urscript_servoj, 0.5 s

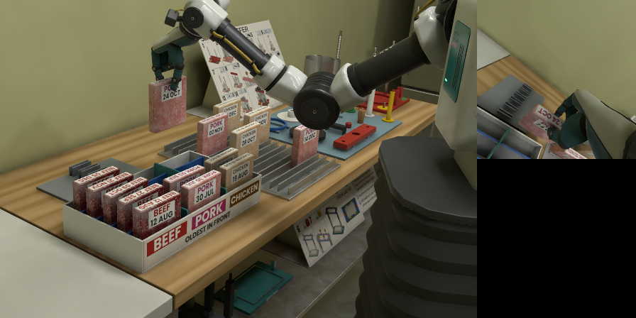R joints 43 18 83 1 -93 21, 591 -408 255, -1 1 -100, 87 -50 -2, 9, tips 15 30 124, 15 61 125, 6 45 62, -10 42 56, -22 42 51. Torso joints 448. Base. Camera 327 910 638, 6 -92 -39, -99 -9 6
servoj([0.7555, 0.3226, 1.4508, 0.0152, -1.6313, 0.3732])
rq_move(232)
set_thumb([0.015, 0.030, 0.124])
set_index([0.015, 0.061, 0.125])
set_middle([0.006, 0.045, 0.062])
set_ring([-0.010, 0.042, 0.056])
set_little([-0.022, 0.042, 0.051])
set_torso([0.448])
set_base([0.000, 0.000, 0.0000])

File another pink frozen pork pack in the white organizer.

servoj([0.6799, 0.0193, 1.6559, -0.2822, -1.7764, 0.3770])
rq_move(255)
set_thumb([0.016, 0.045, 0.120])
set_index([0.018, 0.046, 0.120])
set_ring([-0.010, 0.041, 0.057])
set_little([-0.021, 0.042, 0.050])
